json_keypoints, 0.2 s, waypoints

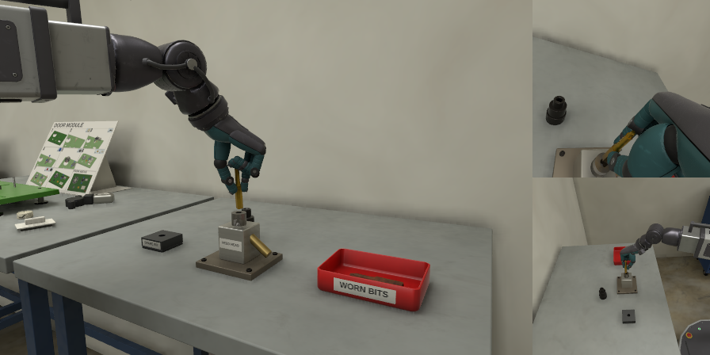R 663 -196 146, 9 16 -98, 86 -52 0, 0, tips 16 40 122, 16 61 122, 7 33 70, -8 29 64, -17 31 57. Base. Camera 133 -586 264, 84 52 -16, 52 -85 -2
{"arm": {"points": [651.7, -215.8, 263.7, 654.4, -191.3, 145.8, 671.5, -201.6, 145.7], "thumb": [15.6, 40.2, 121.8], "index": [16.5, 61.2, 122.1], "middle": [6.8, 32.6, 70.3], "ring": [-7.6, 28.9, 63.7], "little": [-17.1, 31.2, 56.6]}, "base": [0.0, 0.0, 0.000]}

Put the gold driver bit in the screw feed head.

{"arm": {"points": [650.6, -215.1, 261.8, 653.3, -190.8, 143.9, 670.4, -201.1, 143.9], "thumb": [16.6, 52.8, 117.1], "index": [17.6, 51.8, 120.5], "middle": [6.8, 32.5, 70.0], "ring": [-8.0, 28.3, 62.7], "little": [-16.6, 31.2, 57.3]}, "base": [-0.4, -0.1, 0.000]}
